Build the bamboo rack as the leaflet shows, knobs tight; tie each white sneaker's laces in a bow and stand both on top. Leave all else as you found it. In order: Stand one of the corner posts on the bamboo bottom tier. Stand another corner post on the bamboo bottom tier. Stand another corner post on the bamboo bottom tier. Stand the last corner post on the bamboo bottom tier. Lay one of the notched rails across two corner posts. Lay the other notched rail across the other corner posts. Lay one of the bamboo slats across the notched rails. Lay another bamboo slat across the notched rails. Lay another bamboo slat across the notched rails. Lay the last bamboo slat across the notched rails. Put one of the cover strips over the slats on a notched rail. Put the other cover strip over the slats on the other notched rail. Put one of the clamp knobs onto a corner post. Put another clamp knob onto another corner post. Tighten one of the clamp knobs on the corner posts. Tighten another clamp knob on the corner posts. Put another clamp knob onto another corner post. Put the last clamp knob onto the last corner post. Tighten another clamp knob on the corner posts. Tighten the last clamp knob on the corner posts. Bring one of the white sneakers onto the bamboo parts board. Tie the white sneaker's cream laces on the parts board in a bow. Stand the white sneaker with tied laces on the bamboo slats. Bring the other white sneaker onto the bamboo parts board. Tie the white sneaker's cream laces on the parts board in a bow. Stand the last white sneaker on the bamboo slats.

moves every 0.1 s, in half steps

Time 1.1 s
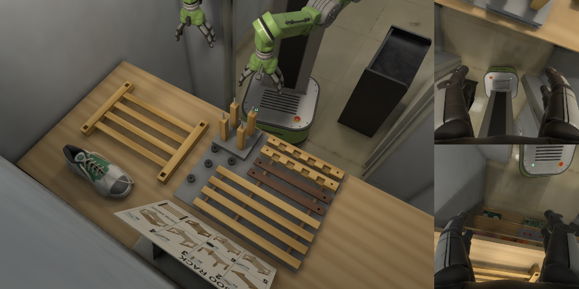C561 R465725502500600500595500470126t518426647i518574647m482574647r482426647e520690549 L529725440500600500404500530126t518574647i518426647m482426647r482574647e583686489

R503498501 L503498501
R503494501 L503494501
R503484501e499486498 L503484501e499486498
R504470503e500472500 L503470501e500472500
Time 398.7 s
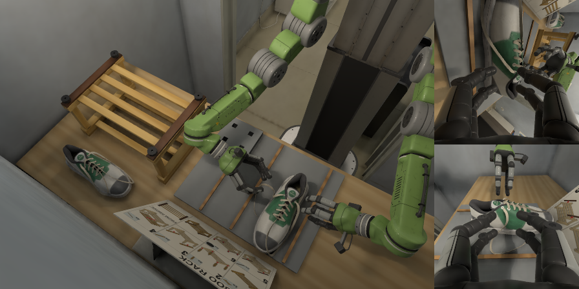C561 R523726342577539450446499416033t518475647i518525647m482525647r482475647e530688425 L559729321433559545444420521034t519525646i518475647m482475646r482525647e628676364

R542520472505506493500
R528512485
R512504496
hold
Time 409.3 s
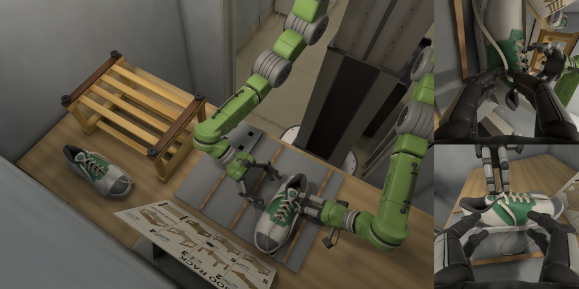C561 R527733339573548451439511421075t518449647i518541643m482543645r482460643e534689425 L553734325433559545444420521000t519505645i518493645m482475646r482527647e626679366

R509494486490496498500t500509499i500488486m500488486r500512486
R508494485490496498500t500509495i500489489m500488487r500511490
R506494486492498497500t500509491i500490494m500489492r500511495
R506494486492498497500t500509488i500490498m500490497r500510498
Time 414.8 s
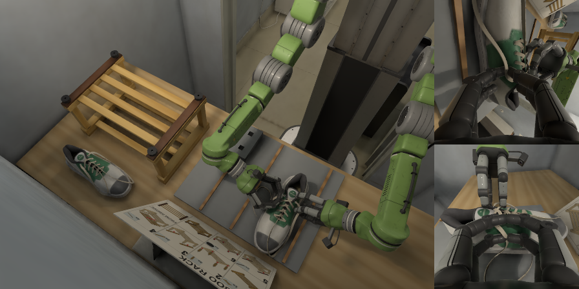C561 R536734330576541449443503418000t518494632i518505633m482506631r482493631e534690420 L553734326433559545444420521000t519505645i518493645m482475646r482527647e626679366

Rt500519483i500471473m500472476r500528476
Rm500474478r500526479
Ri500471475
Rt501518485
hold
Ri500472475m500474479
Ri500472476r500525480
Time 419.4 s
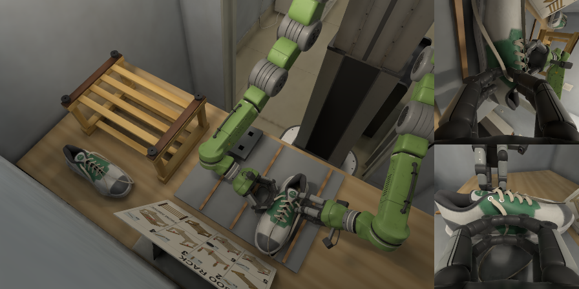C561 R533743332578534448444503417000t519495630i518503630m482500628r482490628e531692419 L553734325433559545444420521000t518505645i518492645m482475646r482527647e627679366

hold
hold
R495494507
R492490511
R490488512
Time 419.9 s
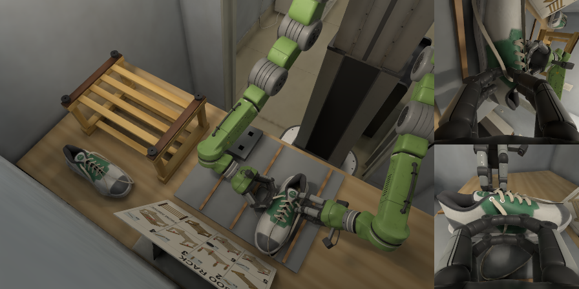C561 R532741333578534448443503418000t519495630i518504630m482500628r482490628e531692419 L553734325433559545444420521000t518505645i518492645m482475646r482527647e627679366

R490490512
R493492508
hold
hold
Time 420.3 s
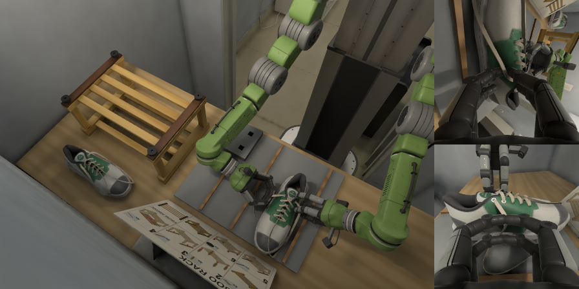C561 R531740334578534448444503418000t519495630i518504630m482500628r482490628e531692420 L553734326433559545444420521000t518506645i518492645m482475646r482528647e626679366

Rt499518486
hold
hold
hold
R499492507495500496500
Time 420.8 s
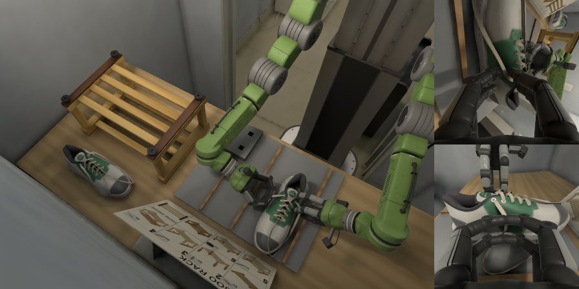C561 R531740334578534448444503417000t518494630i518504630m482500628r482490628e531692420 L553734326433559545444420521000t518506645i518492645m482475646r482528647e626679366

R499486512488500490500
R501484515487498489500
R503484514487498489500
hold
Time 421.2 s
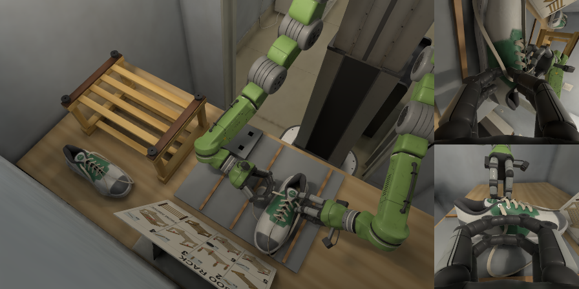C561 R531737336581524446444500417000t518494630i518504630m482500628r482490628e530692422 L553734326433559545444420521000t518506645i518492645m482475646r482528647e626679366

R500496504
hold
R499498503499500498500
hold
hold
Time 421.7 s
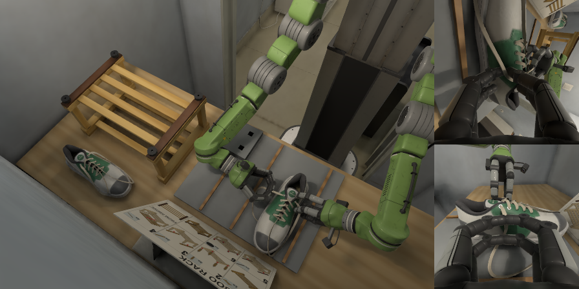C561 R531737336581522446444500417000t518494630i518504630m482500628r482490628e530692422 L553734326433559545444420521000t518506645i518492645m482475646r482528647e626679366

hold
Rm500501505r500504503
Rm500513508r500497505
Rm500514508r500496505
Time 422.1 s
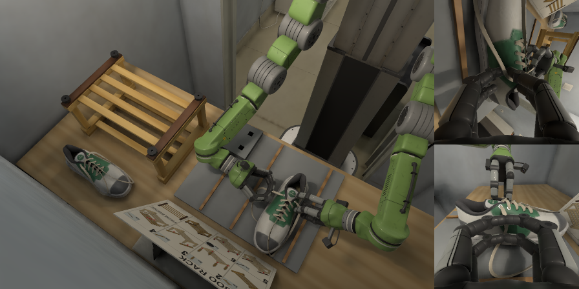C561 R531737336581522446444500417000t518494630i518504630m482503633r482489632e530692422 L553734326433559545444420521000t518506645i518492645m482475646r482528647e626679366

Rm500515507r500494505
Rm500512506r500495505
Rm500509505r500495505
Rm500507504r500495504
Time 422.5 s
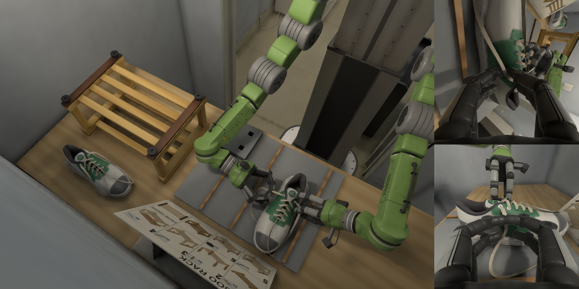C561 R531737336581522446444500417000t518494630i518504630m482520641r482483638e530692422 L553734326433559545444420521000t518506645i518492645m482475646r482528647e626679366

Rm500506504r500495504
Rm500506504r500495504
Rm500506503r500495503
Rr500495504
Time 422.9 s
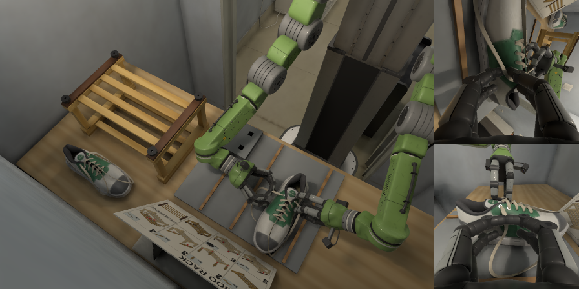C561 R531737336581522446444500417000t518494630i518504630m482527646r482477643e530692422 L553734326433559545444420521000t518506645i518492645m482475646r482528647e626679366

Rr500495503
Rm500490500r500508502
Rm500490501r500508502
Rm500490500r500509501
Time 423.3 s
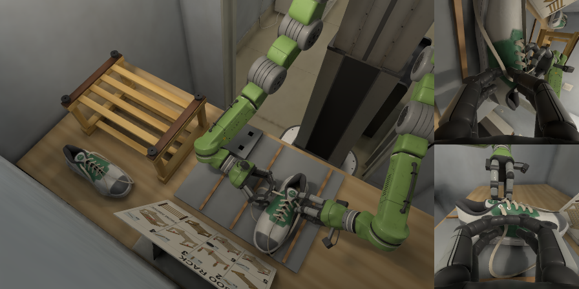C561 R531737336581522446444500417000t518494630i518504630m482522647r482479646e530692422 L553734326433559545444420521000t518506645i518492645m482475646r482528647e626679366

Rm500489500r500510500
Rm500488498r500512498
Rm500488498r500512498
Rm500491498
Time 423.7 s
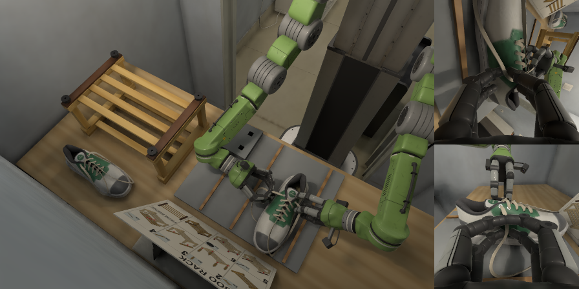C561 R531737336581522446444500417000t518495631i518504631m482510645r482491645e530692422 L553734326433559545444420521000t518506645i518492645m482475646r482528647e626679366

hold
hold
hold
Rt501512503i500502505
Rt501506508i500514507
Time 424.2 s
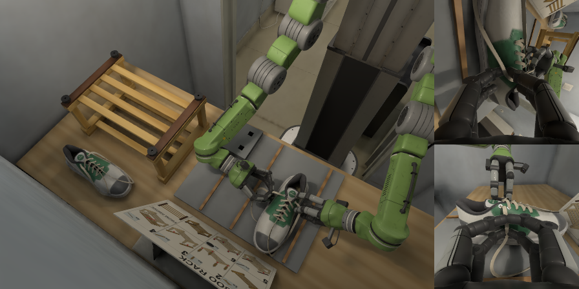C561 R531737336581522446444500417000t518498635i518509636m482508646r482492646e530692422 L553734326433559545444420521000t518506645i518492645m482475646r482528647e626679366

Rt501482513i500515507
Rt500473510i500513505
Rt500476506
Rt500479502i500506504
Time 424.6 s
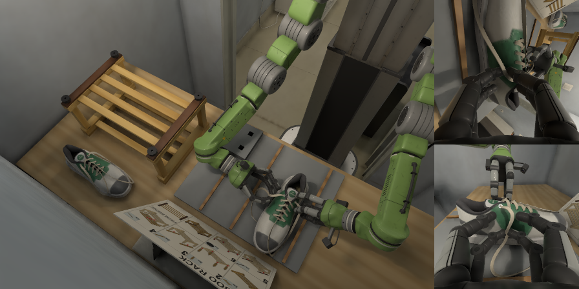C561 R531737336581522446444500417034t518474646i518524642m482508646r482492646e530692422 L553734326433559545444420521000t518506645i518492645m482475646r482528647e626679366

Ri500505504
Ri500505503
Ri500505503
hold
Ri500502501
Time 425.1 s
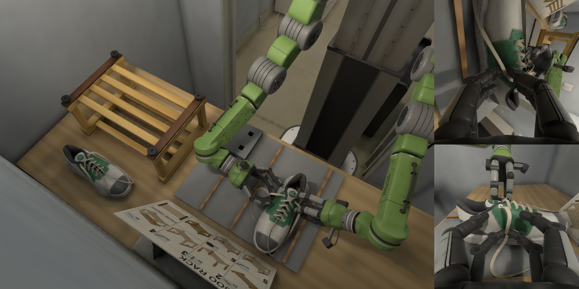C561 R531737336581522446444500417053t518462647i518531647m482508646r482492646e530692422 L553734326433559545444420521000t518506645i518492645m482475646r482528647e626679366

hold
R499496503501500502500 L502496499498500501500
R486484507501498511500 L508482489495504503500
R472468512501496520500 L515466477491508505500
R465456511499492530500 L518452470489508506500
